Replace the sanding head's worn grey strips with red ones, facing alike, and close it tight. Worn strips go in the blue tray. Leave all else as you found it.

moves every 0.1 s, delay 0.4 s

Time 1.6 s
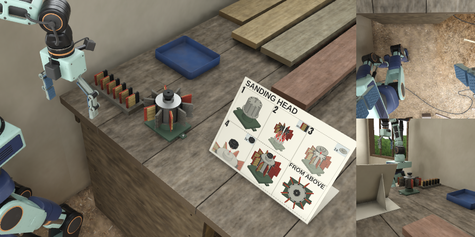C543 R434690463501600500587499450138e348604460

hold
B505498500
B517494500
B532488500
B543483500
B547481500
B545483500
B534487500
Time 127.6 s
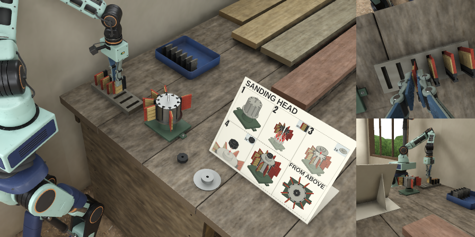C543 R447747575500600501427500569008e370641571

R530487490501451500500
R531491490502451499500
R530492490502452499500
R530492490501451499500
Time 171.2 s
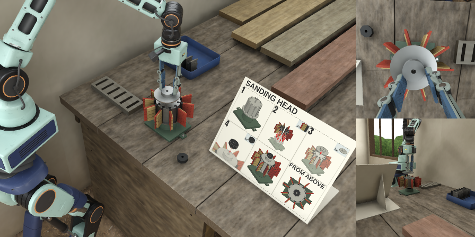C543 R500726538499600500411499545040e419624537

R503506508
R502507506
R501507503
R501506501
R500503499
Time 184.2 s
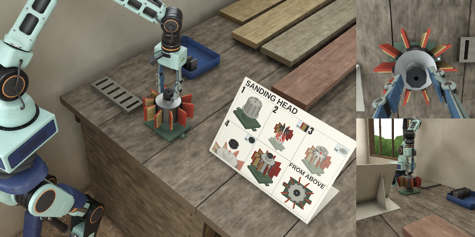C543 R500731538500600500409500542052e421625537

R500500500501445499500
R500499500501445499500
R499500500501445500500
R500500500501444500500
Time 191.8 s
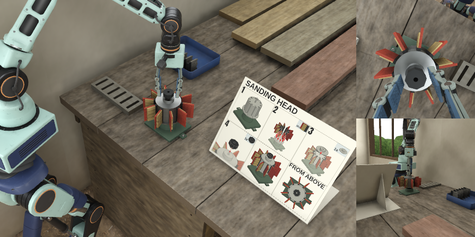C543 R499731538500600499400500495052e421623533

R500500500501445500500
R500500500501445499500
R500500500501445499500
R499500500501446500500
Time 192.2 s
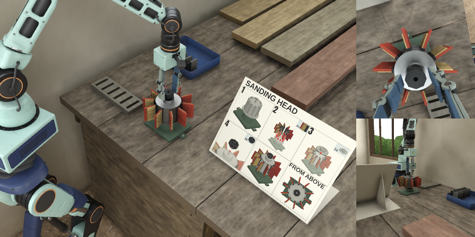C543 R499731538500600499435500424052e423621527

R500500499501446500500
R500500499501445500500
R500500500501445500500
R500500501501445500500
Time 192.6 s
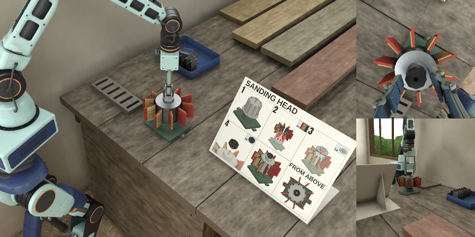C543 R499732538501600499512499401052e425620521

R500500500502446499500
R500500500502445499500
R500499500501445499500
R500500500501446499500
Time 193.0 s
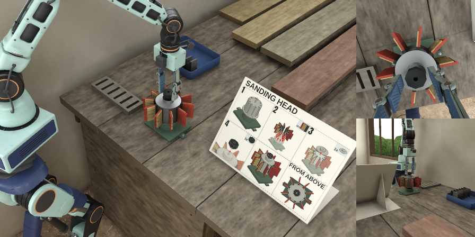C543 R499732538500600500581500441052e427620516

R500500500501447500500
R500500499501453500500
R500500500501463499500
R499500500500479499500
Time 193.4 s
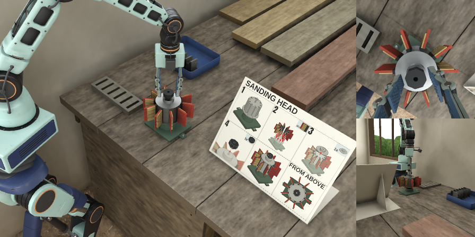C543 R499732538500600500598500519052e428620510

hold
hold
R500500500500501500474
hold
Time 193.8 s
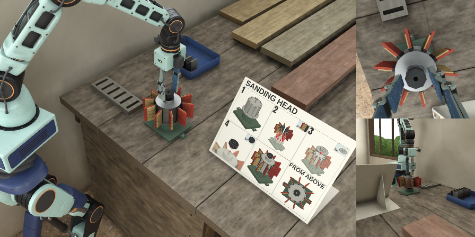C543 R499732538500600500563500578052e430620505

hold
hold
hold
hold
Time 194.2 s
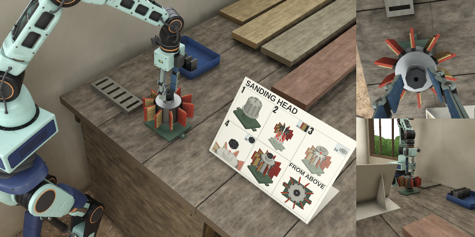C543 R499732538500600500558500581052e430620505

R500500500500503501500
R500500500500517501500
R500500500500533501500
R500500500499545501500
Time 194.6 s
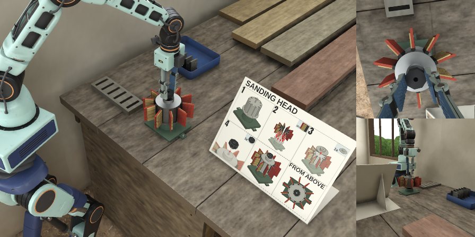C543 R499732538500600500559500581036e430620505

R500501500499552501500
R500501500499554502500
R500501499499556502500
R500501499499556502500
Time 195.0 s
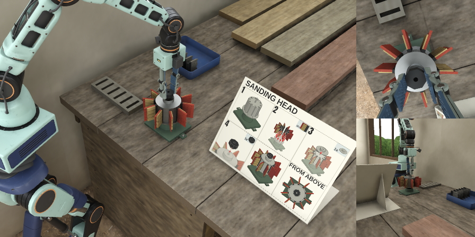C543 R499732538501600500577499564036e429620507

R499501499499555503500
R499501499499555503500
R499501500499555503500
R499501500499556503500
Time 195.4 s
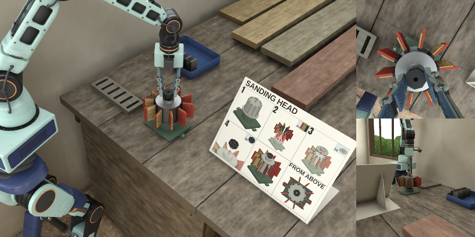C543 R499732538502600501599498489036e427619512

R499501500500556503500
R499501500500556502500
R499501500499556502500
R499501500499555502500
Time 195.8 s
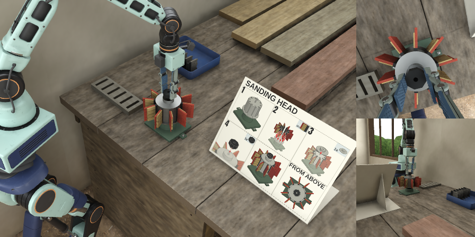C543 R500732538502600500559499420036e425619518

R499501500500556502500
R499501500499555502500
R499501501499555502500
R499501501499555502500
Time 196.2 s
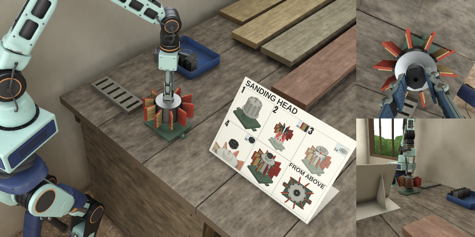C543 R500731538502600500480500402036e424620524

R499501501499556502500
R499501501499556502500
R500501501499556503500
R500501501499554503500
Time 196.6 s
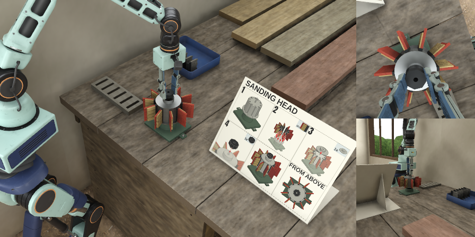C543 R499731538501600500414501448036e422622529

R500501501499556502500
R500501501500556502500
R501501501500554502500
R501501500500547502500
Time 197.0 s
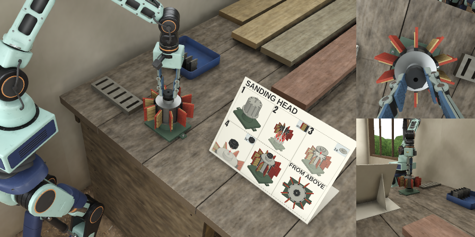C543 R499731538502600500404502529036e420624536

R501501500500538501500
R501501500500521501500
R501501500500508501500
hold
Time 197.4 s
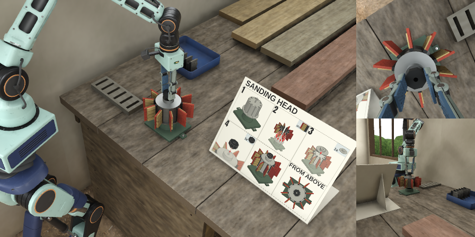C543 R499731538501600500456501590036e419628543

hold
R501501500500499501516
hold
hold
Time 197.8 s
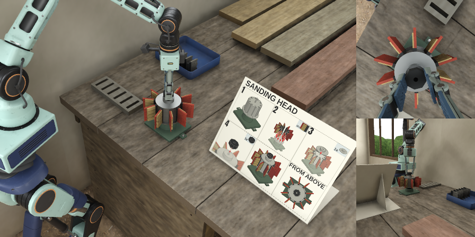C543 R499731538501600500491500600036e418630546

hold
R500500499500497500500
R500500500500483500500
R500500500501467500500
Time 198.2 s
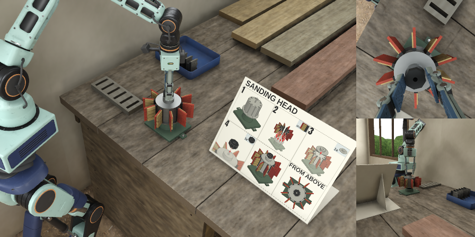C543 R499732539500600500491500600047e419630546

R500499500501455500500
R500500500501449499500
R499500501501446499500
R500500500501446500500
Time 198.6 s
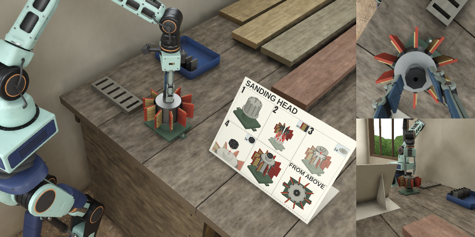C543 R499732538500600499480501598052e419630546

R500500499501445500500
R500500500501445500500
R500499500501445499500
R500499500501446499500
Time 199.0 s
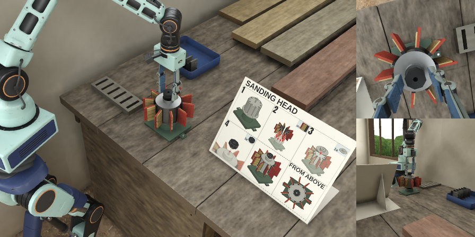C543 R499732538500600500420500560052e420626539

R500500500501445500500
R500501500501445500500
R500500500501445500500
R499500500501446500500
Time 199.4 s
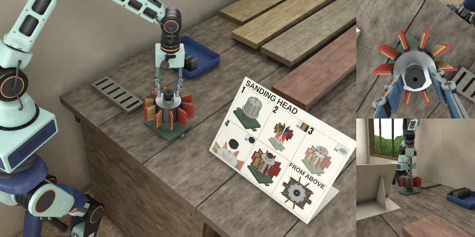C543 R499732538500600499402500482052e422623532

R500500500501446500500
R500500500501445499500
R500499500502445499500
R500500500501445500500
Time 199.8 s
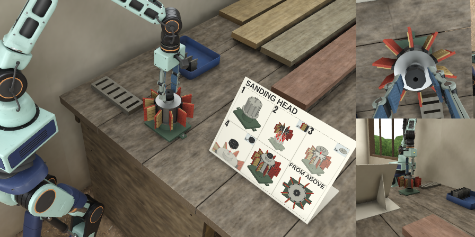C543 R499732538500600499446500416052e423621526

R500500500501445500500
R500500501501446500500
R500500500501446499500
R500500500501445499500
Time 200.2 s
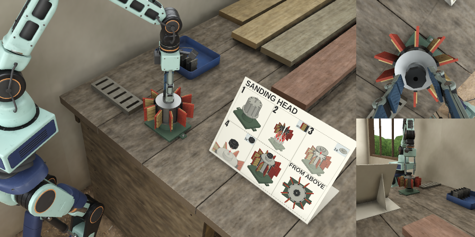C543 R499732538501600500525500403052e425620520

R500500500501446500500
R500500500501446500500
R500500500501445499500
R500500500501447499500
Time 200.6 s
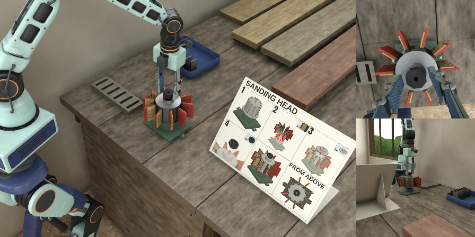C543 R499732538501600500588499453052e427620515

R500500500501454500500
R500500500501462500500
R500500500501479500500
R499500500500493500500
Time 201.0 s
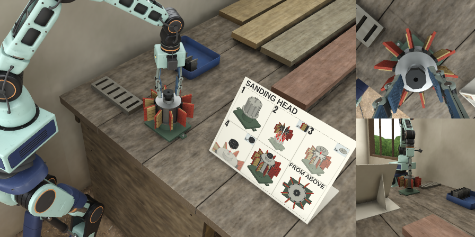C543 R499732538500600500595500532052e429620509

hold
R500500500500500500474
hold
hold
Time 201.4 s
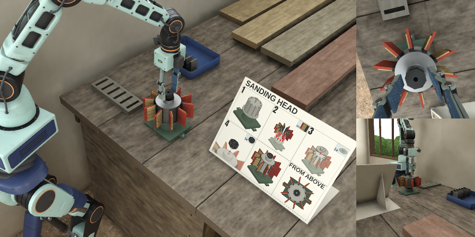C543 R499732538500600500565500576052e430620506

hold
hold
hold
hold
hold
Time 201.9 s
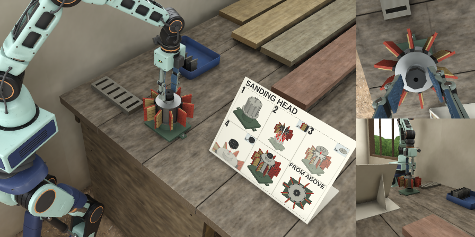C543 R499732538500600500564500577052e430620506

R500500500500503500500
R500500500500517500500
R500500500499533500500
R500500500499546500500
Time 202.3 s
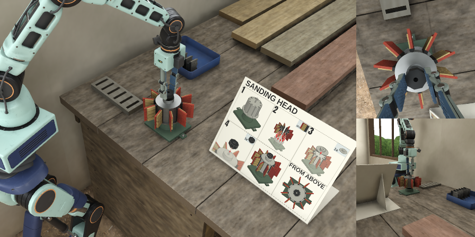C543 R499732538500600500564500577036e430620506

R500500500499551501500
R500500500498554501500
R499501499498555502500
R499501499498556502500
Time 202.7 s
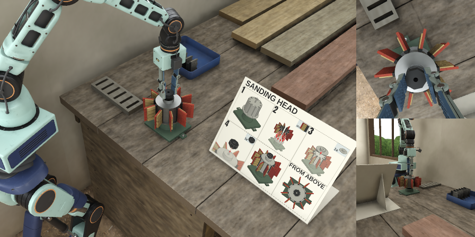C543 R499732538500600501586499551036e429620507

R499501499498554503500
R499501499499555503500
R499501500499554503500
R498501500499555503500
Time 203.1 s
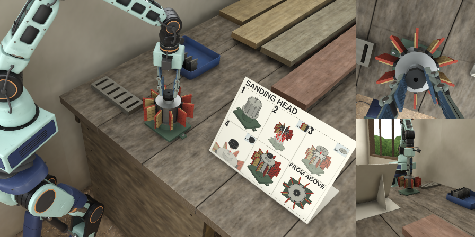C543 R499732538502600501596498473036e427619512

R498501500499556503500
R498501500499555502500
R498501500499554502500
R498501500499555502500
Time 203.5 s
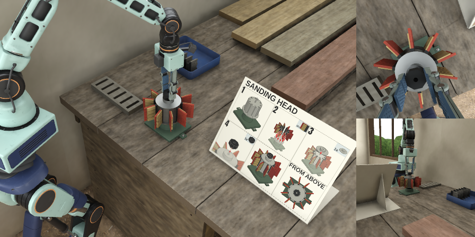C543 R500732538502600500546499411036e425619518

R498501501499555502500
R498501501499554502500
R498501501500554502500
R499501501500555502500
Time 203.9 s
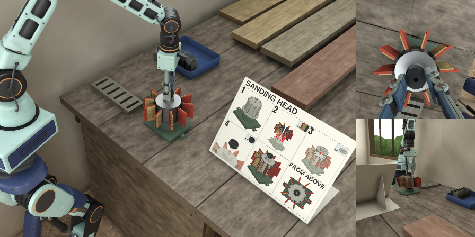C543 R500732538502600500466500406036e423620524

R499501501499555503500
R499501502499555503500
R499501502499555502500
R500501502499555502500
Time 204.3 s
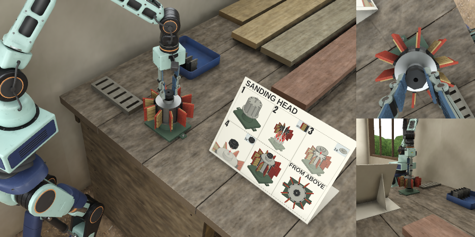C543 R499732538502600500408502461036e422622530

R500501501500554502500
R500501501500555502500
R501501501500554502500
R501501501500546502500
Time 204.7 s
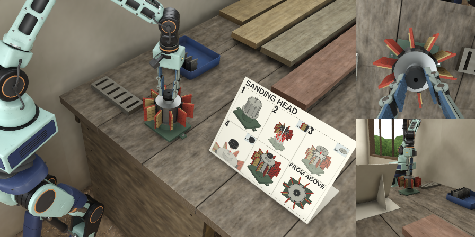C543 R499732538502600500409502541036e420624537

R501501501500537502500
R501501500500522501500
hold
R501501500500501501500
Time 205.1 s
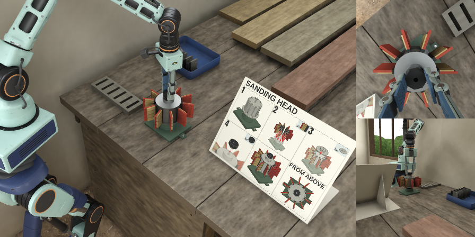C543 R499732538501600499465501594036e418628544

hold
hold
R501501500500500501516
hold
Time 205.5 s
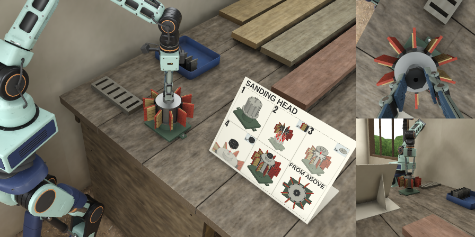C543 R499732538501600500492500600036e418630547

hold
hold
R500500500500497500500
R500500500501483500500
R500500499501467500500
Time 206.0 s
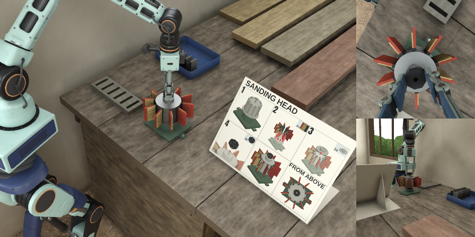C543 R499732538500600500492500600042e419630547

R500499499501455500500
R499500500501449499500
R499500501501446499500
R500500500501445500500
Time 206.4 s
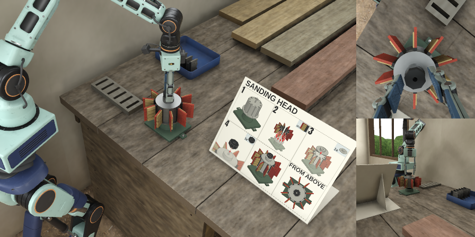C543 R499732539500600500482500598052e419630546

R501499500501446500500
R500500500501445499500
R499500500501446499500
R500500500501445500500
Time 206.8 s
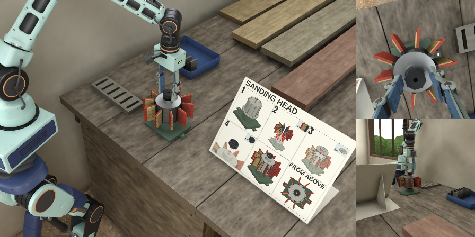C543 R499732538500600500420500560052e420626539

R501500500501445500500
R500500500501445500500
R499500500501445499500
R500500500501445499500
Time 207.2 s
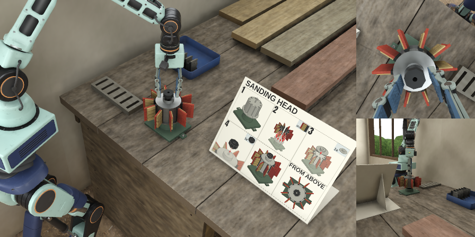C543 R499732538500600499401500483052e422623533

R500500500501445500500
R500500500501446500500
R500500500501446500500
R500499500501446500500
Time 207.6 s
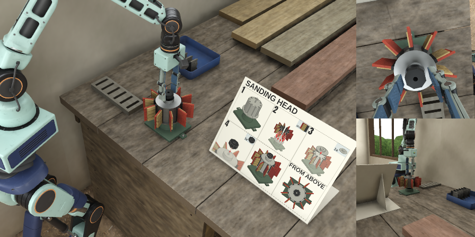C543 R499732538500600499445500416052e423621526

R500500501501445500500
R500500500501445500500
R500500500501446500500
R500500500502445499500
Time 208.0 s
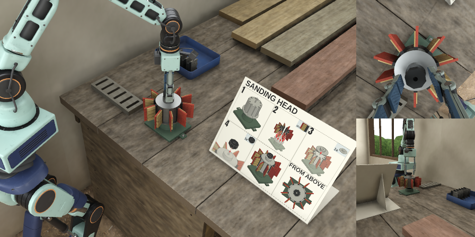C543 R499732538501600499523499403052e425620521

R500500500502445499500
R500500499501446499500
R500500500501445500500
R500500500501447500500
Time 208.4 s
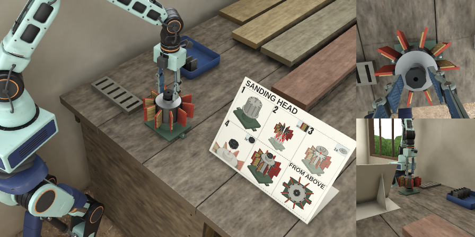C543 R499732538500600499587500451052e427620515

R500500500501453499500
R500500500501463499500
R500500500500478500500
R500500500
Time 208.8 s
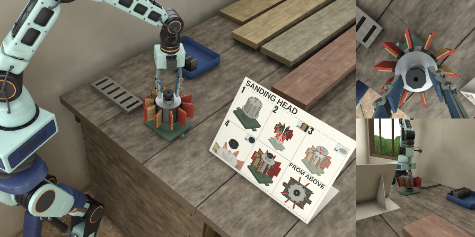C543 R499732538500600500595500530052e429620509

hold
R500500500500501500474
R500500500
hold
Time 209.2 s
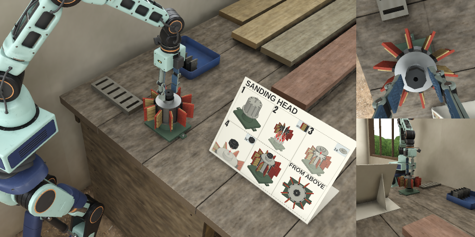C543 R499732538500600500565500576052e430620506

hold
hold
hold
R500500500500502500500
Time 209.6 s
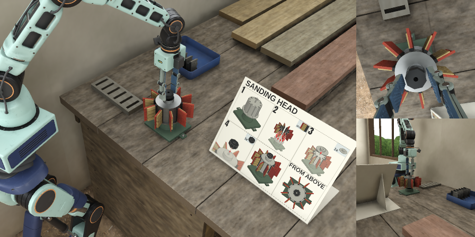C543 R499732538500600500565501576042e430621506

R500500500500516500500
R500500500500533500500
R500500500499546500500
R500500500499552501500
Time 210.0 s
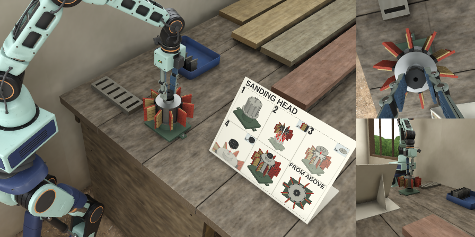C543 R499732538500600500565500576036e430621506

R500500500499555501500
R499500500498555502500
R499500500498554502500
R499500500498555502500
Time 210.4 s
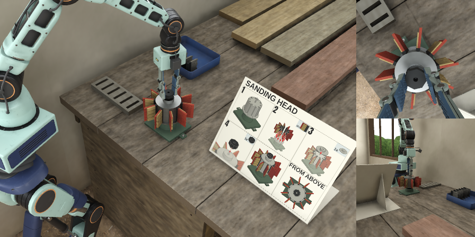C543 R499732538500600501591499542036e429620509

R499500500499556502500
R499500500499554502500
R499500500499554503500
R499500500499555503500
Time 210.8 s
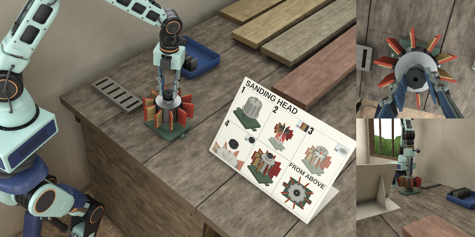C543 R499732538502600501593499463036e427619514

R499500500499555502500
R499500500499555501500
R499500500499554502500
R499500501499555502500
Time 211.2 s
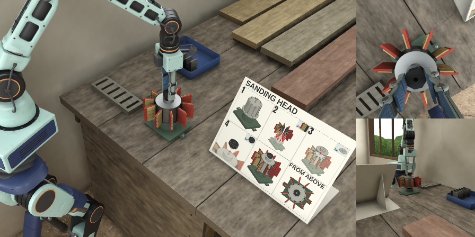C543 R500732538502600500535499406036e425620520

R499500501499555502500
R499500501498555502500
R499500501498554502500
R499500501499554502500
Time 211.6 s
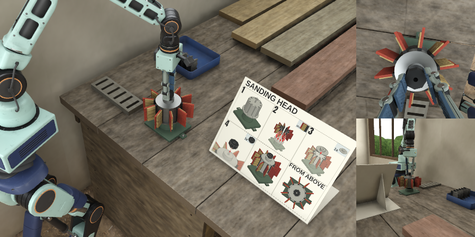C543 R499732538501600500456501410036e423621525

R500501501499556502500
R500501501499555503500
R500501501499556503500
R500501501499556502500
